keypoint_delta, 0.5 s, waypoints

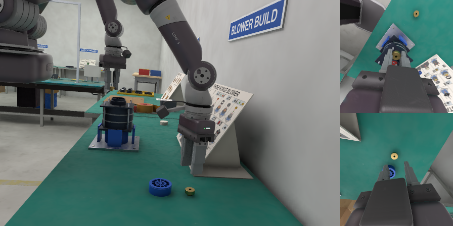R 76 240 609, -1 100 0, 42 0 -91, 43. L -225 106 1034, 0 100 0, 81 0 59, 24. Base. Camera 326, 2 18 98, 100 -9 0

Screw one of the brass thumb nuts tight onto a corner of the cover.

R503499506470501470529501529 L507509532478500504521500494 B501500500
